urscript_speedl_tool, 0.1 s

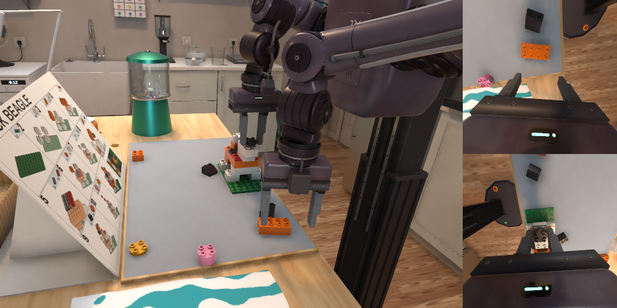R 61 271 699, 0 100 0, -96 0 -27, 30. L 121 336 477, 0 100 0, 100 0 1, 76. Base. Camera 410, 2 41 91, 100 -5 0

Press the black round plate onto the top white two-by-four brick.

speedl(in_tool([0.001, 0.002, 0.013, 0.00, 0.00, 0.00]), a=5) # right
rq_move(255) # right
speedl(in_tool([0.000, 0.000, 0.000, 0.00, 0.00, 0.00]), a=5) # left
rq_move(78) # left
set_base([0.000, 0.000, 0.00])
